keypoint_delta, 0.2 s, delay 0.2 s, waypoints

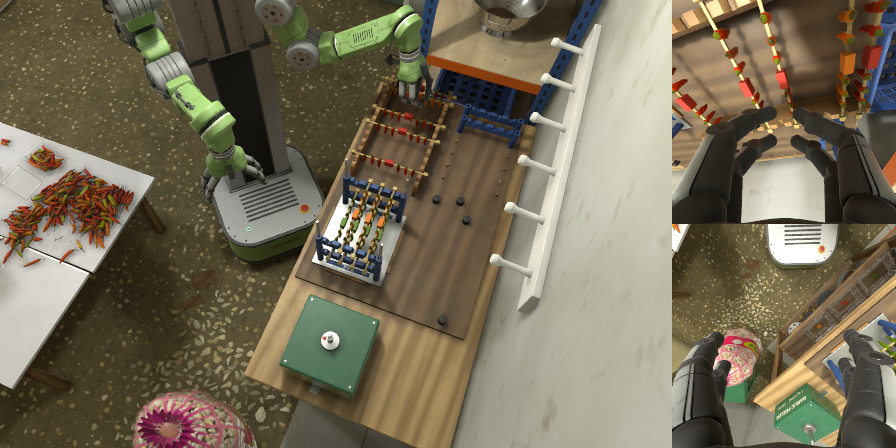R -268 1118 689, 0 100 0, 92 0 38, 126, tips 18 -74 147, 18 74 147, -18 74 147, -18 -74 147. L 242 1209 1048, 25 95 -21, 62 1 78, 16, tips 18 16 146, 18 -16 147, -18 -16 147, -18 16 146. Base. Camera 1373, -1 89 46, 100 1 0

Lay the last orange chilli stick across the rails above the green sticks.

R500500500500500499500501499 L525534574504499522524500520t500500500i500500500m500500500r500500500 B500500500
